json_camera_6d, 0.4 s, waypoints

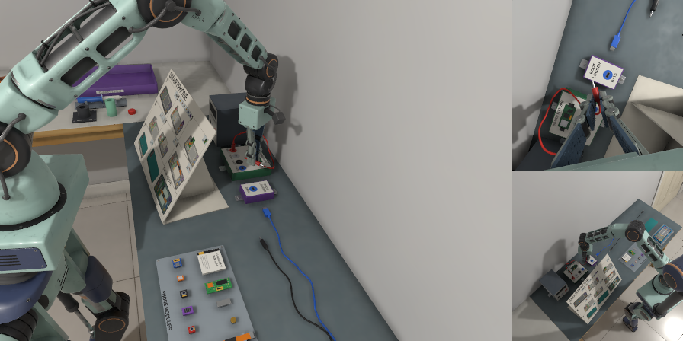R -8 -40 1032, -7 80 60, -53 48 -70, 10. Base. Camera 702, 8 -80 -60
{"arm": {"position": [-0.008, -0.040, 1.032], "rotation": [0.843, 0.367, -0.392, -0.533, 0.477, -0.699], "gripper": 0.010}, "base": [0.000, 0.000, 0.000]}

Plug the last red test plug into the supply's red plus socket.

{"arm": {"position": [-0.094, -0.144, 1.090], "rotation": [0.987, 0.153, -0.056, -0.136, 0.587, -0.798], "gripper": 0.000}, "base": [0.000, 0.000, 0.000]}
